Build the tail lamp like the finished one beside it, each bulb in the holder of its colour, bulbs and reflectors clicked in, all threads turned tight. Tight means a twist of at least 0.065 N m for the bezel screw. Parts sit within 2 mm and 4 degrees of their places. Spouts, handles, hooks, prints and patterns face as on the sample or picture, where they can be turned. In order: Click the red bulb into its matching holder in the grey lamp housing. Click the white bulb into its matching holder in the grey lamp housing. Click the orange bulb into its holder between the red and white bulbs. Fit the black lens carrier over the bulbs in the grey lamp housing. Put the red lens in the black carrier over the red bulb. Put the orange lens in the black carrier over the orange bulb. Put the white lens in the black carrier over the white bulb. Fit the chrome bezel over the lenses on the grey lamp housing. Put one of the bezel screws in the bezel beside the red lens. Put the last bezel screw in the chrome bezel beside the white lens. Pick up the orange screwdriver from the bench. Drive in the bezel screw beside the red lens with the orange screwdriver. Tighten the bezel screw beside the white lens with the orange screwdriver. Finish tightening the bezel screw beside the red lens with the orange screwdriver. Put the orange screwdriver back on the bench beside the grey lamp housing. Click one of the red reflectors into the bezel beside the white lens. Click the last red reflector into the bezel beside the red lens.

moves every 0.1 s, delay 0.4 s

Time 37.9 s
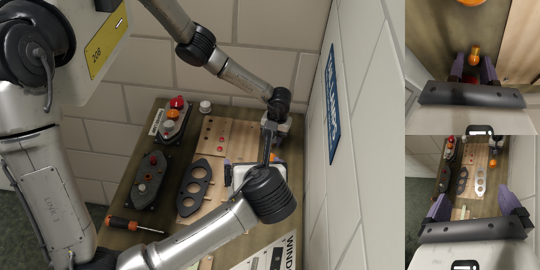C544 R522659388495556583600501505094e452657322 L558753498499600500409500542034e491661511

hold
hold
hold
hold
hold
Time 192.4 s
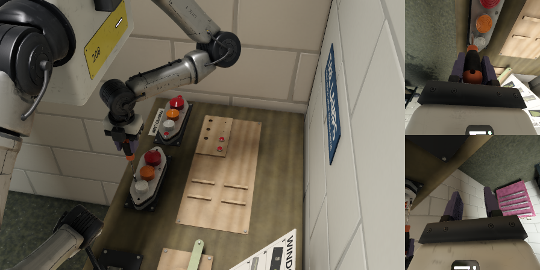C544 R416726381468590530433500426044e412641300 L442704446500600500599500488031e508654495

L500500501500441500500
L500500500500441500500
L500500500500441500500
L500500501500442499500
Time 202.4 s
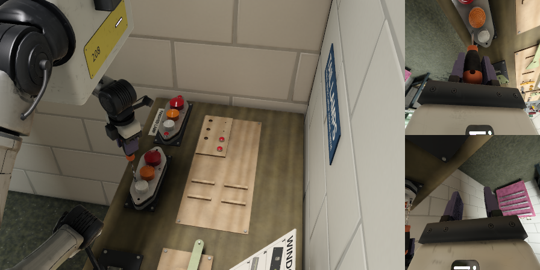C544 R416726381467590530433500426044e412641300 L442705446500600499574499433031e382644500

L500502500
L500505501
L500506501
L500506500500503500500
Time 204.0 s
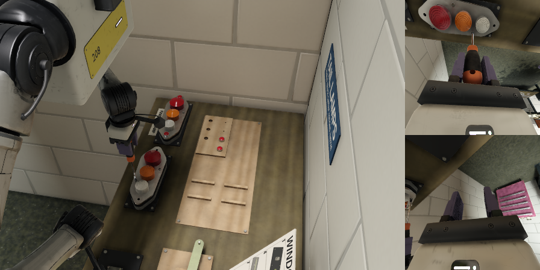C544 R416726381468590530433500426044e412641300 L442707447500600500468500405031e404656519

L501503500500557499500
L501503500499557499500
L500503500500557500500
L500503499500557500500
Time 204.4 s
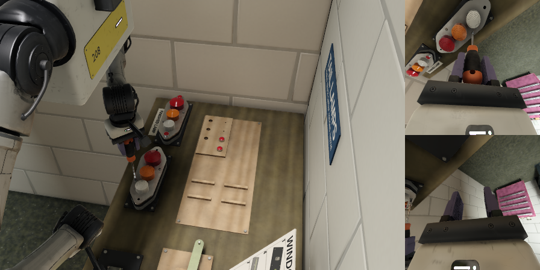C544 R416726381468590530433500426044e412641300 L442707447500600500409500458031e424661526

L500503499500558499500
L500503500499558500500
L500503499499558500500
L500503499500557500500
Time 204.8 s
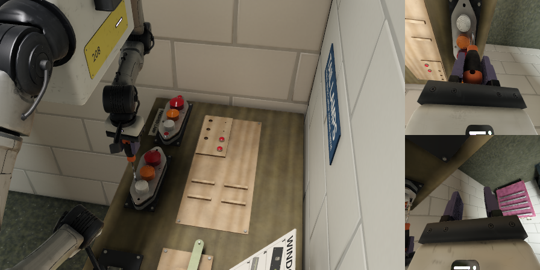C544 R416726381468590530433500426044e412641300 L443707447500600501406500535031e442664528

L499503499500557500500e546497486
L499503499500558500500
L499503500500558500500
L499503500500557500500
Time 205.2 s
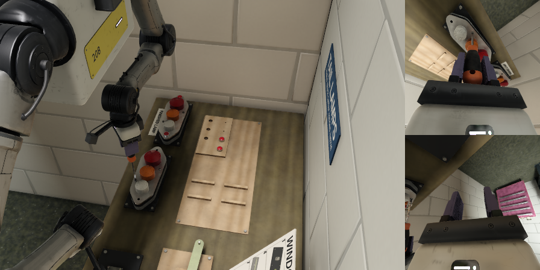C544 R416726381468590530433500426044e412641300 L443707447500600501470500595031e465664525

L499503500500557500500
L499502500500557500500
L499502500500558500500
L499502500500558500500
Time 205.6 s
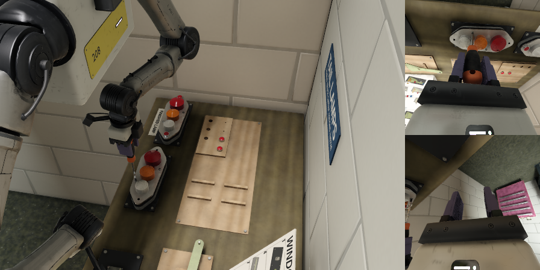C544 R416726381468590530433500426044e412641300 L443707446501600500547499588031e482662517

L499502500500558500500
L499502501500557500500
L499502501500557500500e530482458
L499502501500554500500
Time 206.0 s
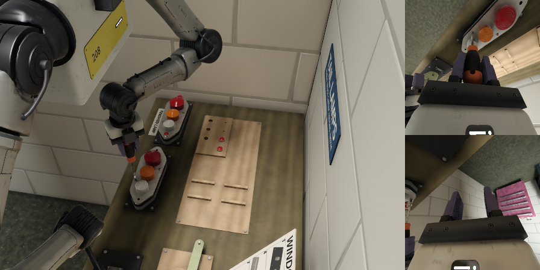C544 R416726381468590530433500426044e412641300 L443707446501600500593499537031e495659509

L499502501501536500500
hold
L499502501500503500500
hold
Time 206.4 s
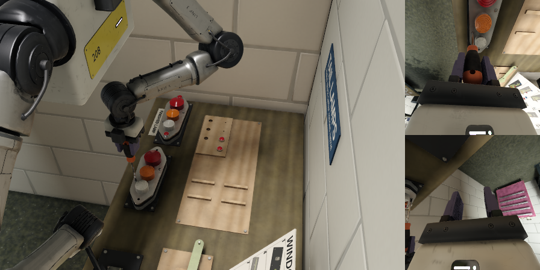C544 R416726381468590530433500426044e412641300 L442707446500600500592499460031e509652493

hold
L500497501500497500500
L500493501500490500500
L500492500500472500500
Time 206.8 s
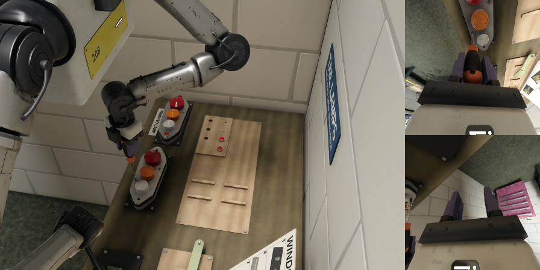C544 R416726381468590530433500426044e412641300 L442707446501600499581499441031e513649485

L500496499500454501500e476517540
L500500500500444501500e468520547
L500500501500441500500
L501500500500441499500
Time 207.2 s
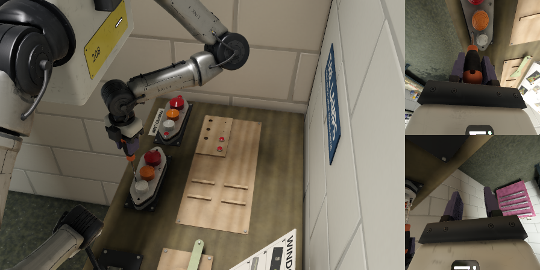C544 R416726381468590530433500426044e412641300 L442705446501600500590499456031e511651489

L501500500500442500500
L501500500499442500500
L500500500499442500500
L500500500500442500500
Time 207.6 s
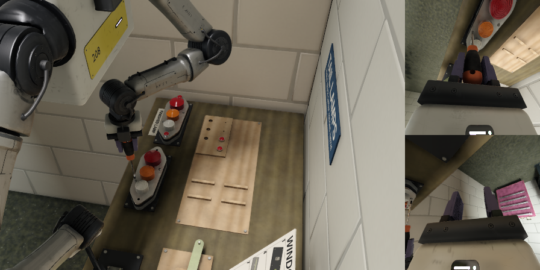C544 R416726381468590530433500426044e412641300 L442705446500600500594500535031e498658507

L500500500500442500500
L500499501500441500500
L500499501500442500500
L500500501500442500500
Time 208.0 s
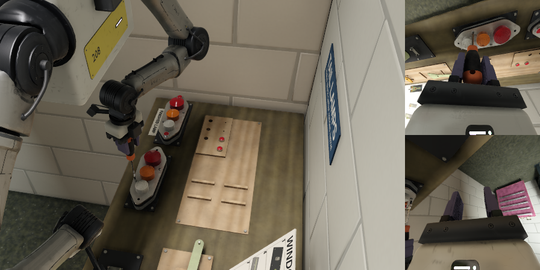C544 R416726381468590530433500426044e412641300 L443705446500600500547500588031e485662516

L500500500500442499500
L499500500500442500500
L499499500500442500500
L500499500500441500500
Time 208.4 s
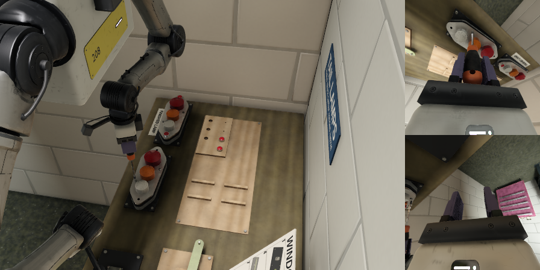C544 R416726381467590530433500426044e412641300 L443705447500600500467500594031e468664524

L499499500500442500500
L499500500499442500500
L499500500499441499500
L499500500500441500500
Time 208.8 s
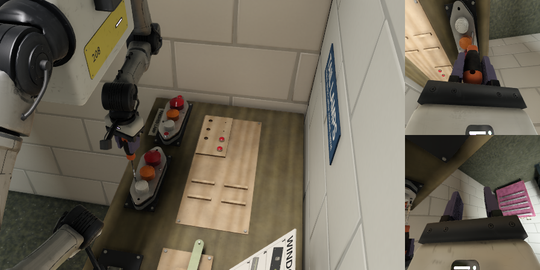C544 R416726381468590530433500426044e412641300 L443705447500600500408500539031e449664528

L499499500500442500500
L500499499500442500500
L500499499500442500500
L499500499500442500500
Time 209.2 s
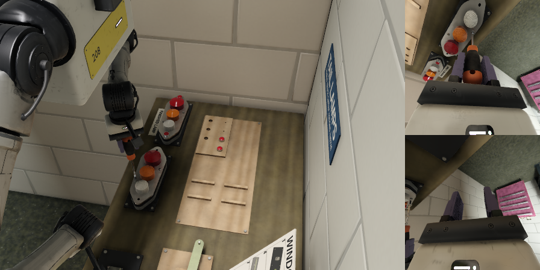C544 R416726381467590530433500426044e412641300 L442705447500600500409500458031e429662528

L499500499500442500500e452481473
L500499499500441500500
L501499499499442499500
L500499499500442499500e457475459
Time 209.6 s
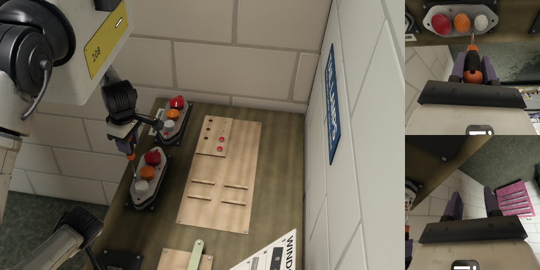C544 R416726381467590530433500426044e412641300 L442705447500600500469500405031e408657521

L499499499500446500500
L500499499500465500500
L501500500500486500500
L501500501
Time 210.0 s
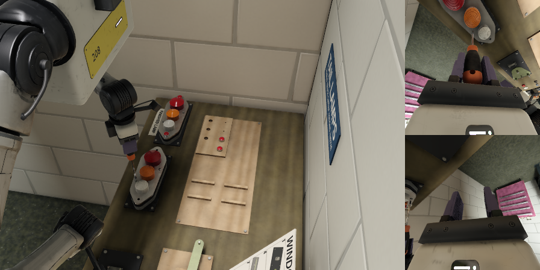C544 R416726381467590530433500426044e412641300 L442705447500600500549499413031e388649508

hold
hold
L500502498
L500505498
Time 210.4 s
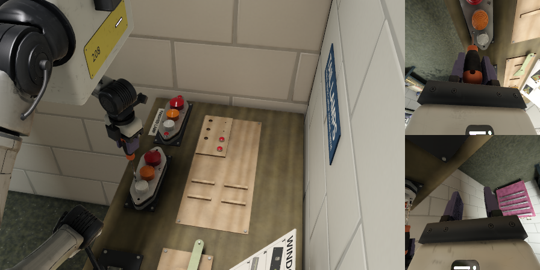C544 R416726381468590530433500426044e412641300 L442705447500600500581500441031e379642495

L500507498
L500506499500504500500
L500504500500523500500e516513522
L500503500499544500500e530522540
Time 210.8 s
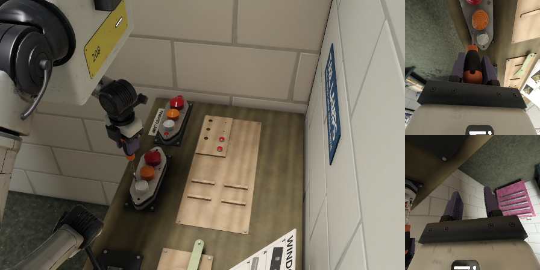C544 R416726381468590530433500426044e412641300 L442705446500600500580500440031e379642495

L500503501499556500500
L500503500499559499500
L499503500500559499500e548522539
L500503500499559499500
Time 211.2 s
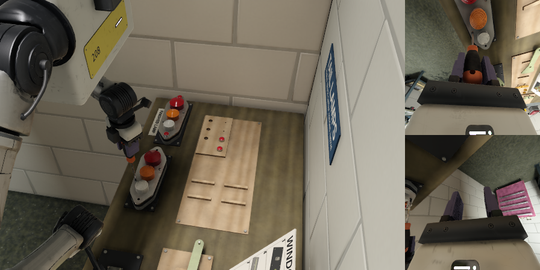C544 R416726380468590530433500426044e412641300 L442707446500600501567500426031e381644498

L500503500499560500500
L500503500499560500500
L500503499499560499500
L500503499499559499500
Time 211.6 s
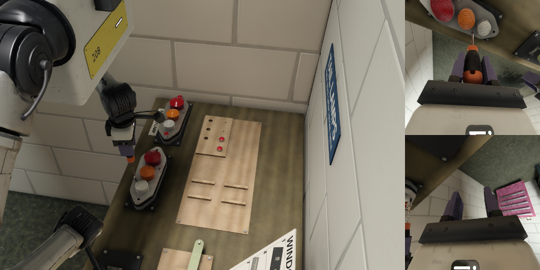C544 R416726381468590530433500426044e411641300 L442707446500600501492501400031e398654514

L501503499499559500500
L501503499499557500500e552507509
L500503499499545500500
L500500500500500500500
